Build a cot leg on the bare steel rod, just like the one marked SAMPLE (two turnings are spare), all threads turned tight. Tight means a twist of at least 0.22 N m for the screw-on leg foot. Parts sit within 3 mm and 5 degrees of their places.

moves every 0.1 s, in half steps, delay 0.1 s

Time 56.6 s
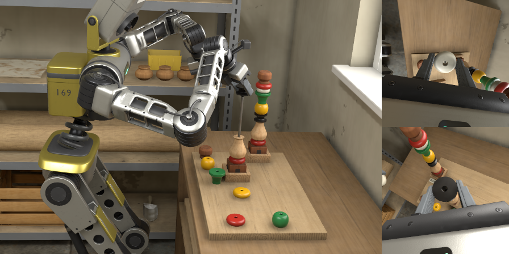C522 R555648700549575545568500426045e512648618 L534665757535591523594466491045e495620814

R501514498
R501534498
R500564500
R500596500
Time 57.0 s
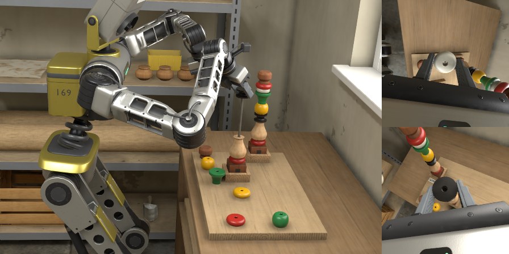C522 R555651700550574545567500426045e511650617 L534665757535591523594466491045e495620814

R502632501
R500606500
R497592501
R500578500
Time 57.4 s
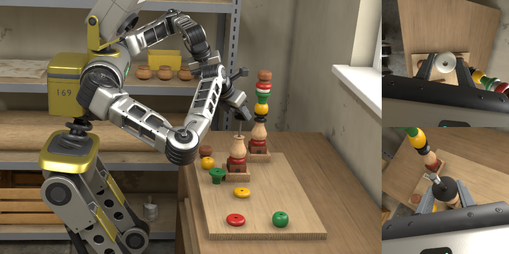C522 R555672700549575545568500426045e506662614 L534665757535591523594466491045e495620814

R500556500
R498534499500500500515
R500516500
hold
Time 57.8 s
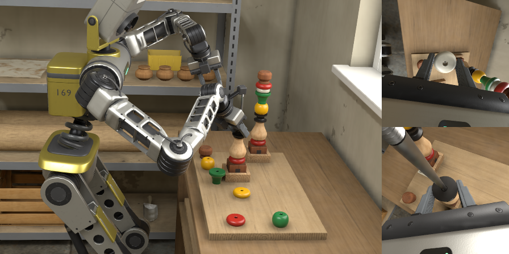C522 R555685700549575545568500426049e502668612 L534665757535591523594466491045e495620814

hold
R499498497
R489496490
R477496480
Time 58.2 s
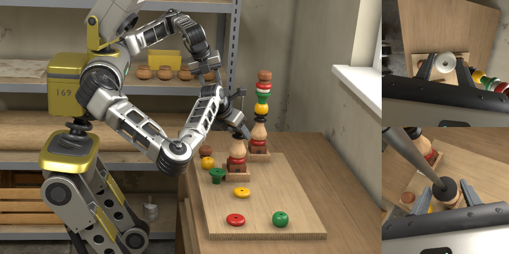C522 R555685700549575545568500426060e502668612 L534665757535591523594466491045e495620814

R454498468
R436504465500500500503
R434528496496506505500
R443554534492510510500
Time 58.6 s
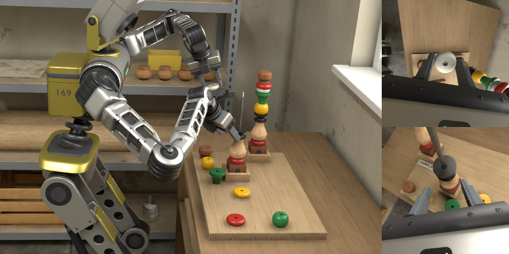C522 R544686693549575544567500426063e497668605 L534665757535591523594466491045e495620814

R448568557492512510500
R453570560492512510500
R458572558492510510500
R468570553493510508500e509532562
